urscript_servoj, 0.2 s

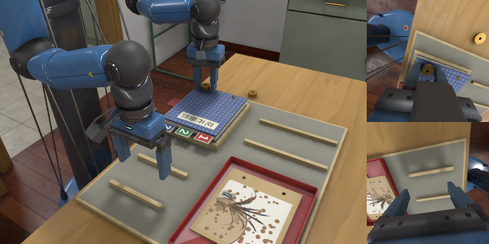R joints 5 -5 115 0 -109 -96, 399 -241 92, 1 0 -100, -100 -2 -1, 93. L joints -19 -13 118 0 -105 120, 333 128 67, 0 0 -100, 98 19 0, 37. Torso joints 743. Base. Camera 747 -600 558, -45 66 -60, 84 54 -4
servoj([0.0820, -0.0829, 1.9993, 0.0043, -1.9091, -1.6670]) # right
rq_move(1) # right
servoj([-0.3392, -0.2348, 2.0611, -0.0049, -1.8275, 2.1002]) # left
rq_move(154) # left
set_torso([0.743])
set_base([0.000, 0.000, 0.0000])

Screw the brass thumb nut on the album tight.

servoj([-0.3419, -0.2353, 2.0608, -0.0041, -1.8277, 2.5361]) # left
set_base([0.000, 0.000, 0.0001])
